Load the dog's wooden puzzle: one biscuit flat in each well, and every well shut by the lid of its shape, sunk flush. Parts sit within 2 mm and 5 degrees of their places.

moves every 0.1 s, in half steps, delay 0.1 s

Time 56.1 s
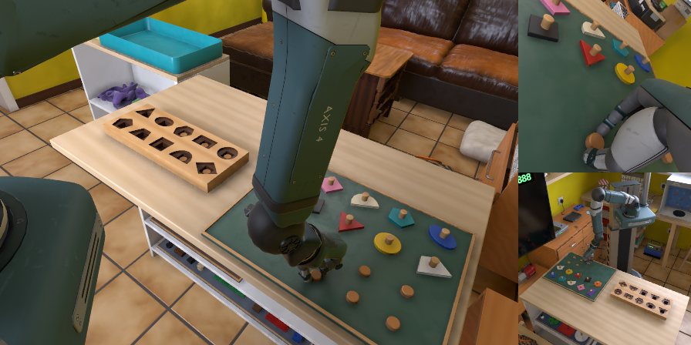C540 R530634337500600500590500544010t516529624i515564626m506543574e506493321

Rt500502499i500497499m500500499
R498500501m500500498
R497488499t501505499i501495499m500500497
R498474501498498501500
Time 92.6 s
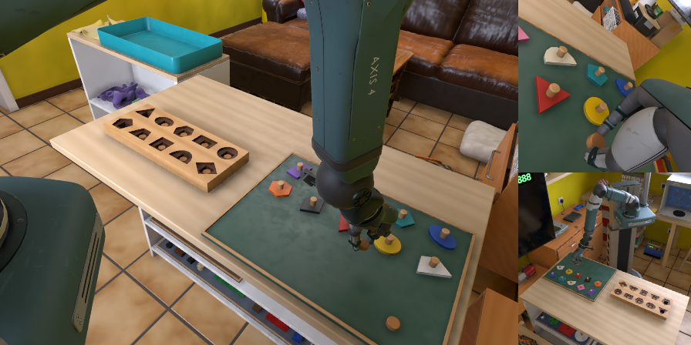C540 R550623350500600500588500547009t515530624i515564625m506544571e503487319

R414502579500476500500
R415500578500476500500
R415500578501476502500
R414500579501474502500
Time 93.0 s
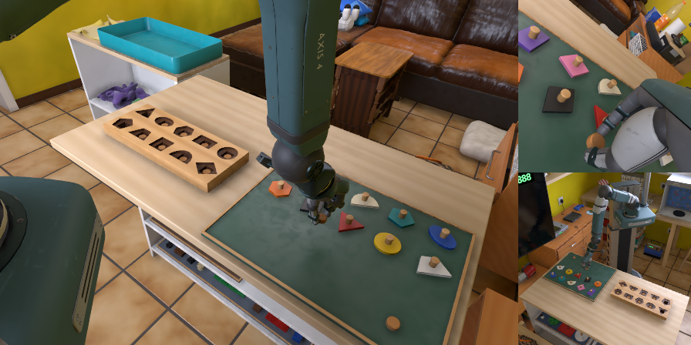C540 R532623366500600500578500562009t515530624i515564625m506544571e495485330

R412500580500474500500
R414500579500474500500
R414500579501474502500
R414500579501474502500
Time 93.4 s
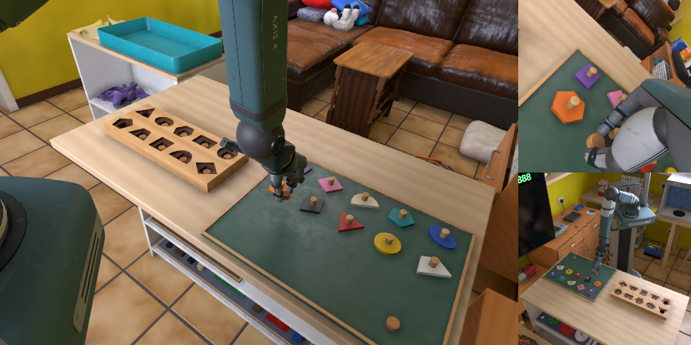C540 R514623382500600499565500576009t515530624i515564625m506544571e486485341

R414500579501476502500
R413500577503476501500
R413500577502476499500
R413500577500476500500
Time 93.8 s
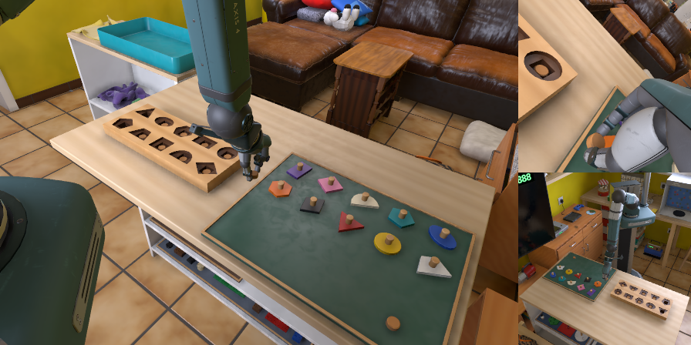C540 R496623398500600500550500587009t515530624i515564625m506544571e474486349

R411500578500476500500
R410500576500476500500
R413498577501478502500
R413498577501480502500
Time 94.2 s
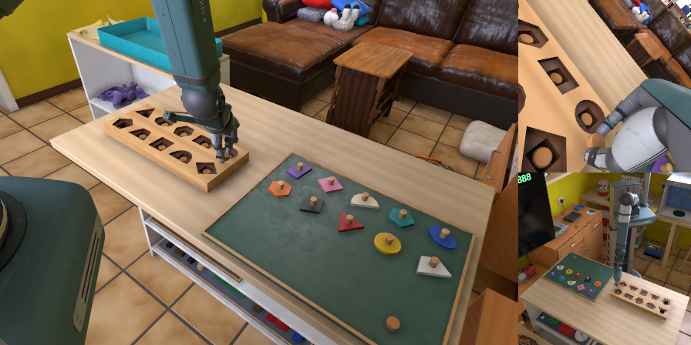C540 R478623415500600499533500594009t515530624i515564625m506544571e463488356

R412500575501480502500
R412500575502480499500
R414500575502482499500
R414500575500482500500
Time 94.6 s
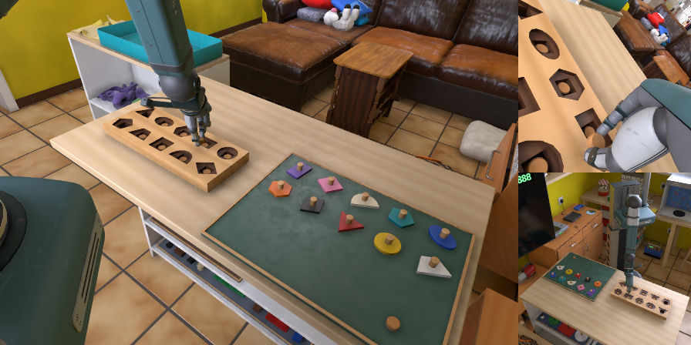C540 R460623431500600500519500598009t515530624i515564625m506544571e452492362

R414500575500482500500
R414498575503484501500
R414498575503486501500
R414500575500486500500
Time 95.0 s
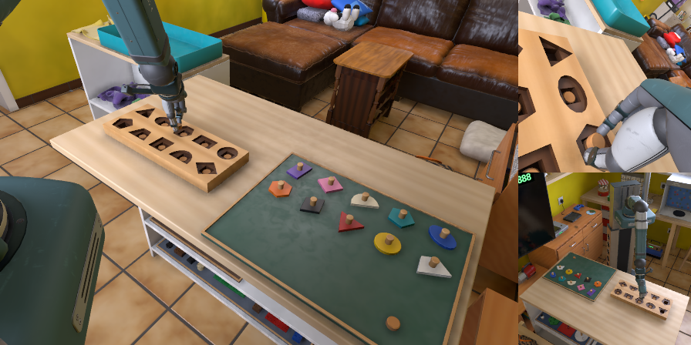C540 R442623447500600500506500600009t515530624i515564625m506544571e442498366

R416500574500486500500
R416500574502486499500
R419500570503488501500
R428502562503490501500
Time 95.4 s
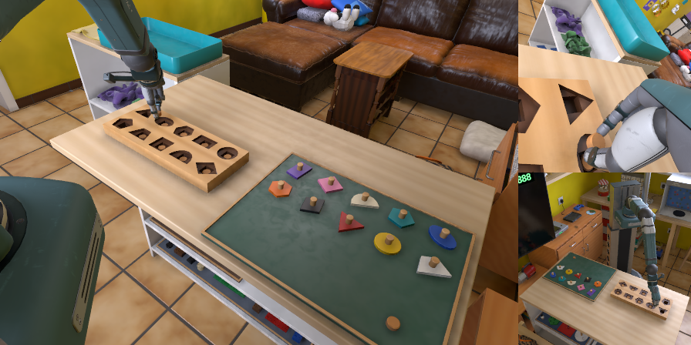C540 R424623463500600499495501600009t515530624i515564625m506544571e433510369

R446504546503492501500
R467508529
R484508513500498500500
R495506504
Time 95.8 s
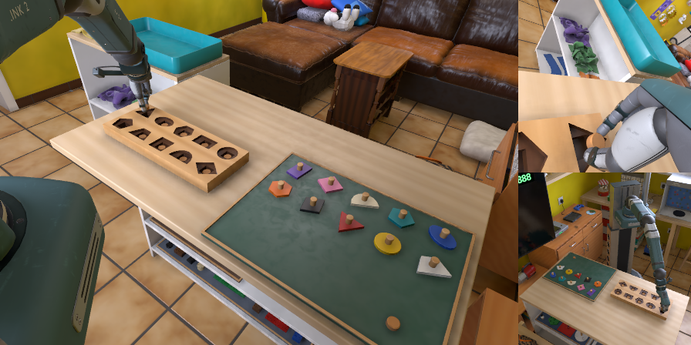C540 R415624472500600500491500600009t515530624i515564625m506544571e428522371

R500502500
R502502499503500501500
hold
R500500500
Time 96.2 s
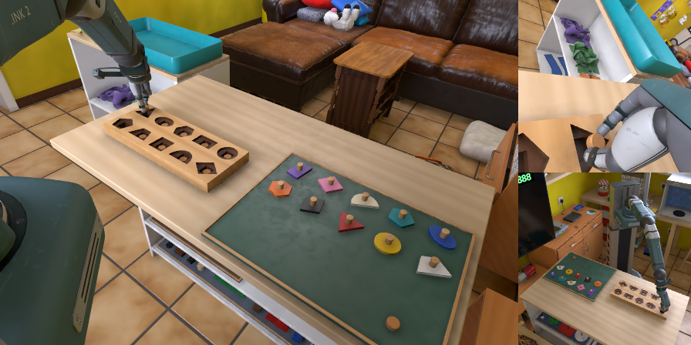C540 R414625472500600500490500600009t515530624i515564625m506544571e428524371

hold
R500506500
R502512499
R502512499
R500508500i500499500m500500499
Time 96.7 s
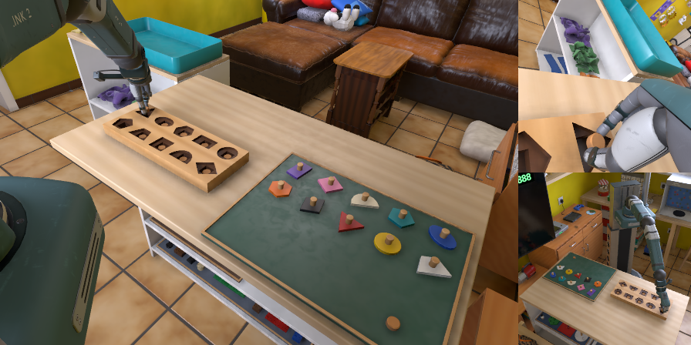C540 R414626472500600500491500600009t515530624i515564625m506544571e428525371

R500502500500500500500t500501500
Rt500499500i500501500m500500501
Rt500496500i500503500m500500501
Rt500495500i500505500
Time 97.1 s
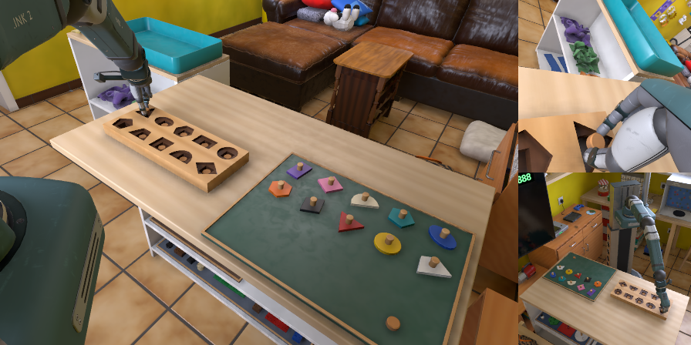C540 R414627472500600500491500600010t515529624i515565625m506544571e428526371

Rt500495500
Rm500500501
Rm500500502
hold
hold
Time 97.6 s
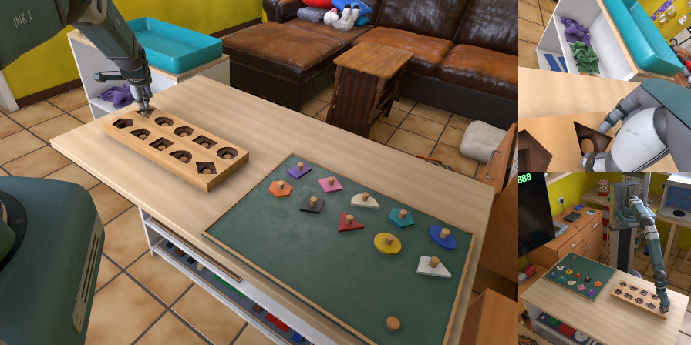C540 R414627472500600500491500600017t515524624i515569626m506544573e428526371

R500488500m500500501
R505476496
R522476476500504500500
R545484451498506501500
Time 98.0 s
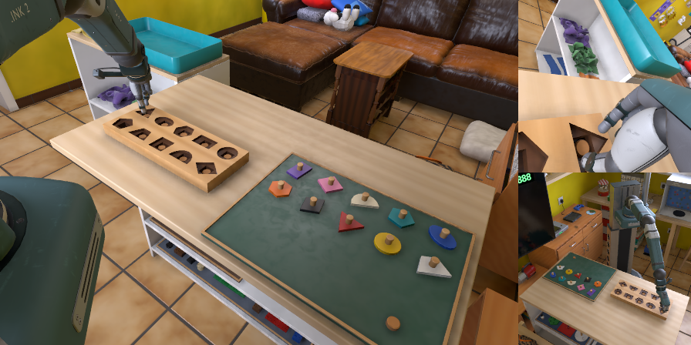C540 R415624471500600500491500600018t515524624i515570626m506544574e428523371

R563490433498510501500
R572496423500510500500
R577500419500512500500
R577500419497512499500
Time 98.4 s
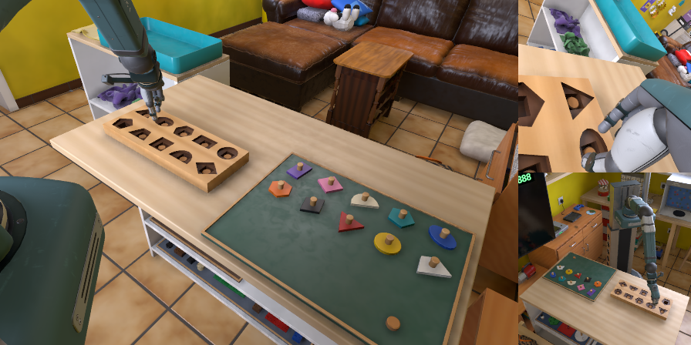C540 R429622456500600501498499600018t515524624i515570626m506544574e433507368

R579500418497514499500
R579502418498514501500
R579502418498516501500
R579500420497516499500
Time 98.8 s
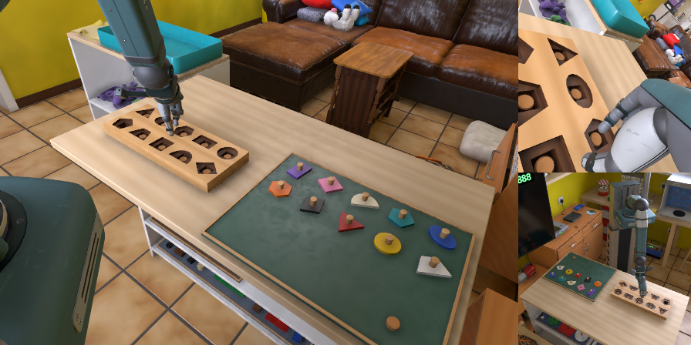C540 R445622439500600501509500600018t515524624i515570626m506544574e441495365

R579500420497516499500
R579500420500518500500
R579502420500518500500
R580500417497520499500
